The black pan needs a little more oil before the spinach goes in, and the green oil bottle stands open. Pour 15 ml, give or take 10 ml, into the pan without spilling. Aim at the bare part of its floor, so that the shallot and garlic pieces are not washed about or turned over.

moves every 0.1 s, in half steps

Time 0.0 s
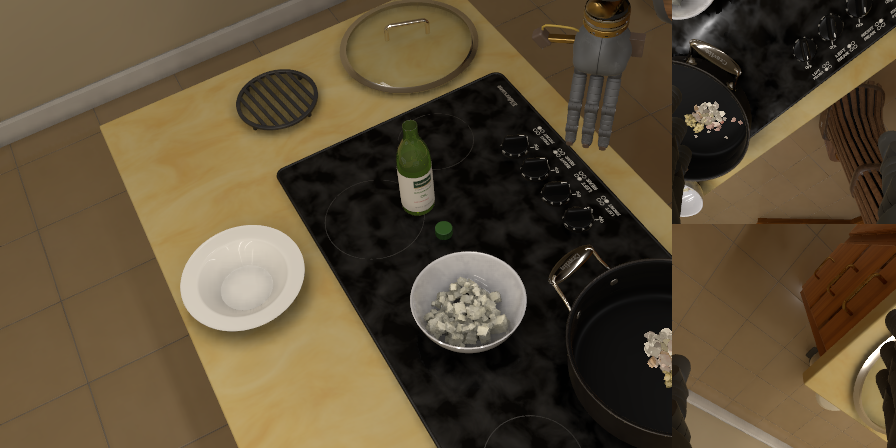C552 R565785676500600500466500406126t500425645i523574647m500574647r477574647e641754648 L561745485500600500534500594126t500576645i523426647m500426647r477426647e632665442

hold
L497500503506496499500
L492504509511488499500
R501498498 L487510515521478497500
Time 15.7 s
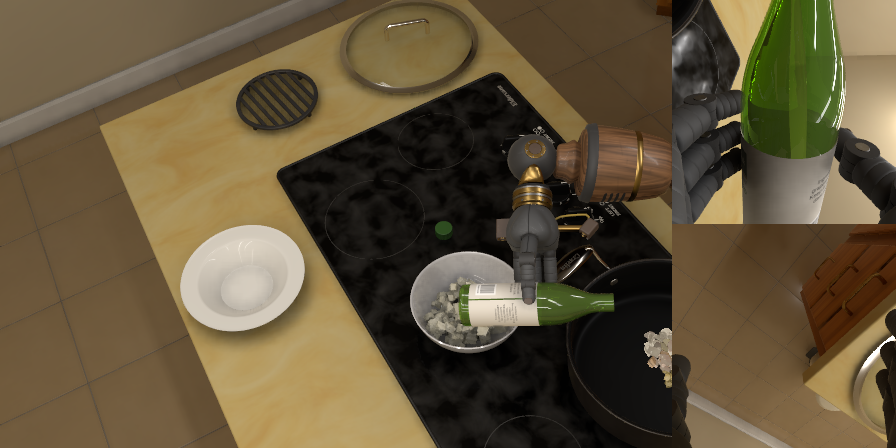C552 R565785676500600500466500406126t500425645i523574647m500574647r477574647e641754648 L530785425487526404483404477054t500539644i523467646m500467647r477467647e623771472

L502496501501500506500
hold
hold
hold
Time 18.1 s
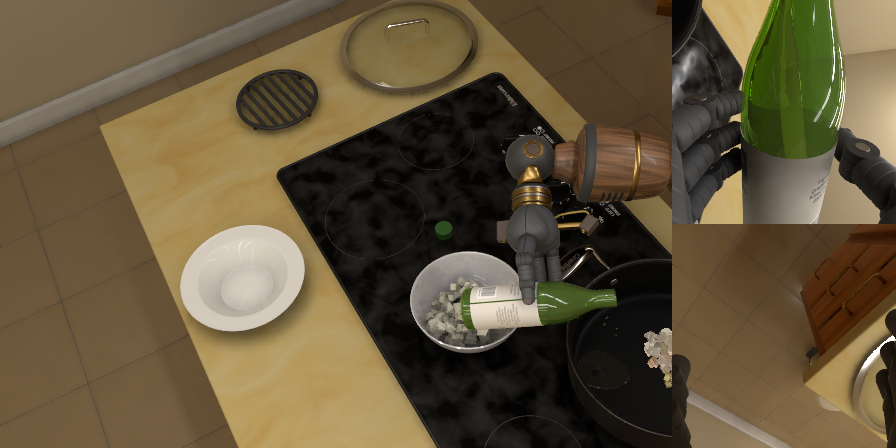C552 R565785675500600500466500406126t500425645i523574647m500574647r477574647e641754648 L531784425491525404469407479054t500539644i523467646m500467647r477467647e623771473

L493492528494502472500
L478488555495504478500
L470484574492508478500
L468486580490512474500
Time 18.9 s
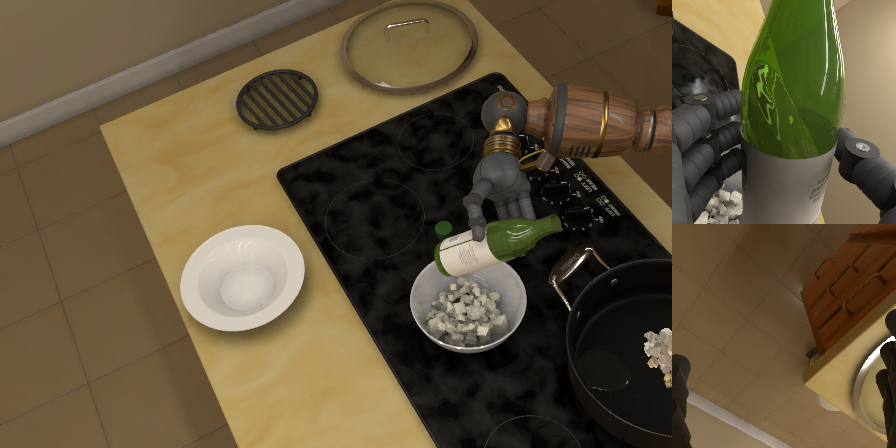C552 R565785675500600500466500406126t500425645i523574647m500574647r477574647e641754648 L519781453481517403432427501054t500539644i523467646m500467647r477467647e615774495

L480494556487522479500
L480496553487522479500
L481498552487524479500
L482500550485524480500
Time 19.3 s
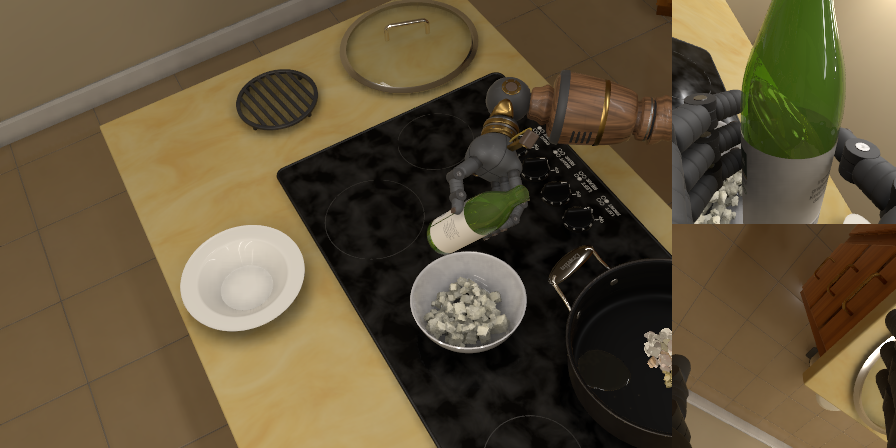C552 R565785676500600500466500406126t500425645i523574647m500574647r477574647e641754648 L514781465466511406422441521054t500539644i523467646m500467647r477467647e617777501

L483500548485524480500
L482498547484524482500
L482500547483524483500
L483502546484526482500
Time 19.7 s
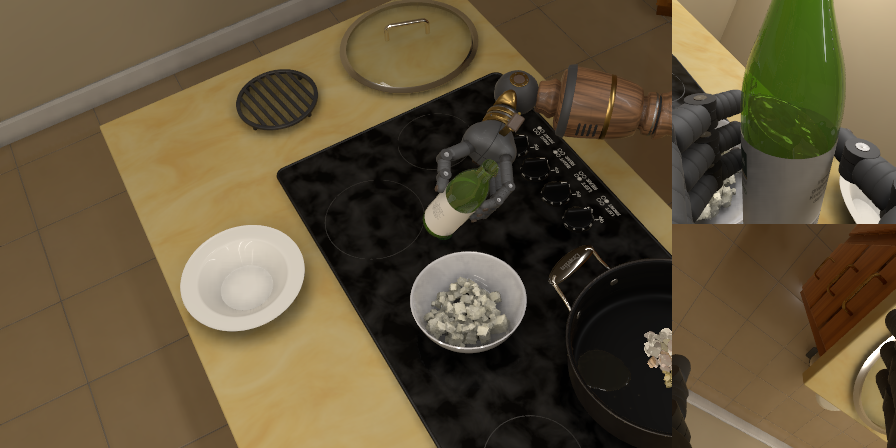C552 R565785676500600500466500406126t500425645i523574647m500574647r477574647e641754648 L510781475451506413420457542054t500539644i523467646m500467647r477467647e621780505

L484504544486526483500
L484504544484526484500
L484506544483526486500
L484506544483528486500
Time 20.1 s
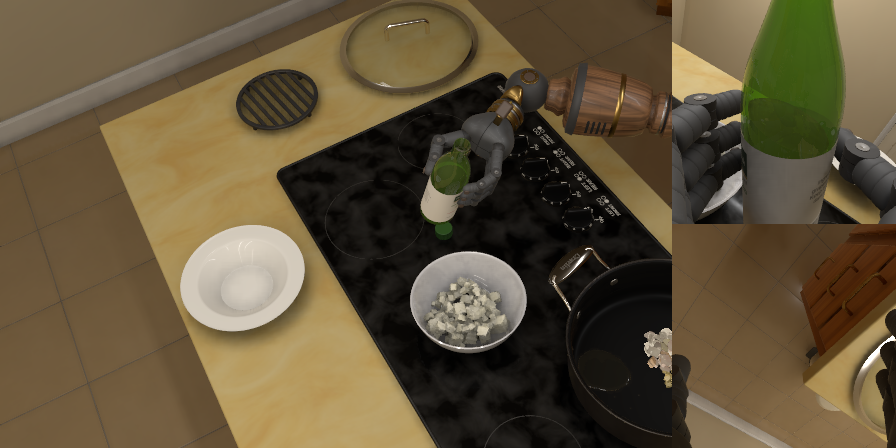C552 R565785676500600500466500406126t500425645i523574647m500574647r477574647e641754648 L505783486435503424426473562054t500539644i523467646m500467647r477467647e625783507

L484508544483528486500
L483510543483528489500
L482512544483528489500
L483516546483528489500
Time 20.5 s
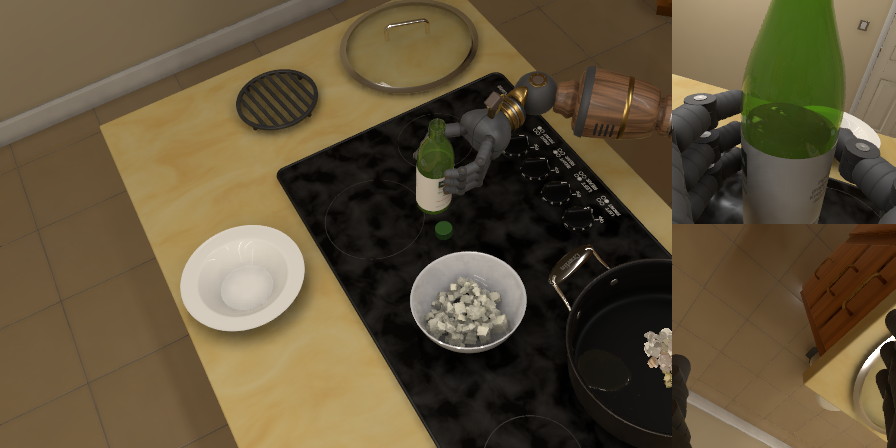C552 R565785676500600500466500406126t500425645i523574647m500574647r477574647e641754648 L501786496420501440440490579054t500539644i523467646m500467647r477468647e629785508

L482520550484530492500
L480528553485530493500
L477542556491526495500
L477552556497522497500
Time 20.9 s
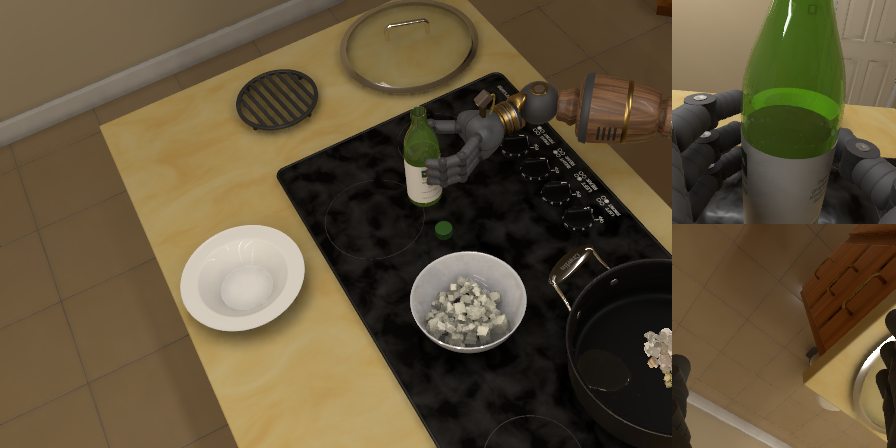C552 R565785676500600500466500406126t500425645i523574647m500574647r477574647e641754648 L495794509410500457457500590054t500539644i523467646m500467647r477468647e631786510

L482554544
L487552531500504500500
L493546518
L498536509
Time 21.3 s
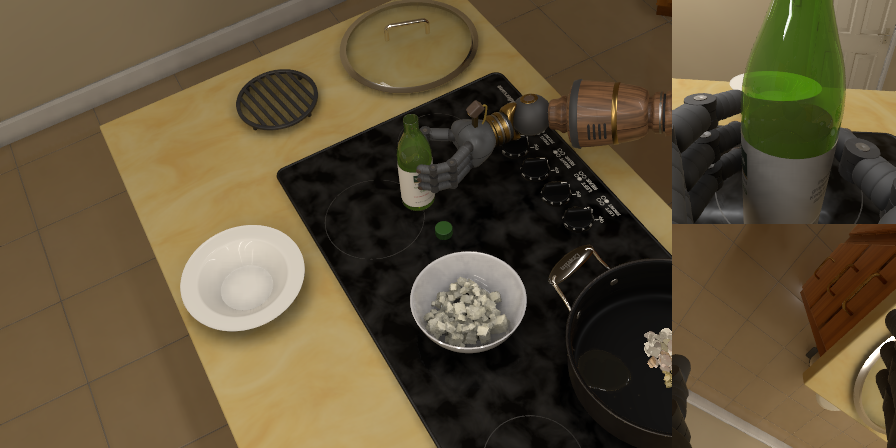C552 R564785676500600500466500406126t500425645i523574647m500574647r477574647e641754648 L492806515408500461461500592054t500539644i523467646m500467647r477468647e627784516

L500522503
L503512500
L503504500
hold
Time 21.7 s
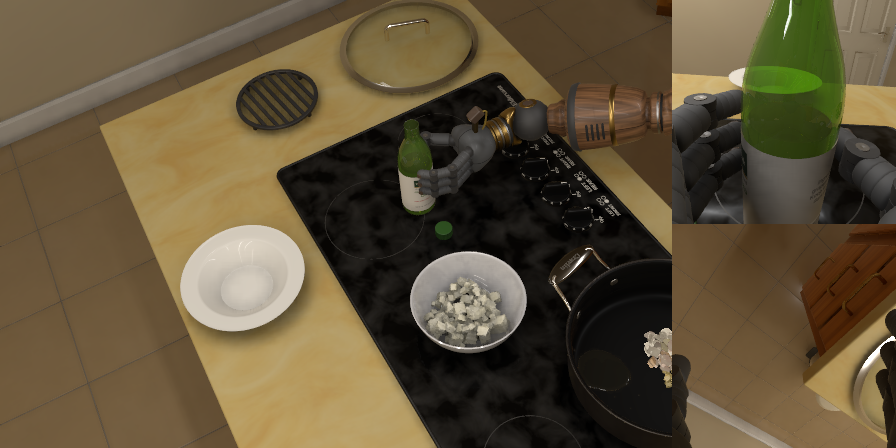C552 R565785676500600500466500406126t500425645i523574647m500574647r477574647e641754648 L493809515408500461461500592054t500539644i523467646m500467647r477468647e625783517

hold
Lt500489499i500506499m500506499r500506499
L503500500t500499500i500501500m500501500r500501500
L504500501t500501500i500498500m500498500r500498500
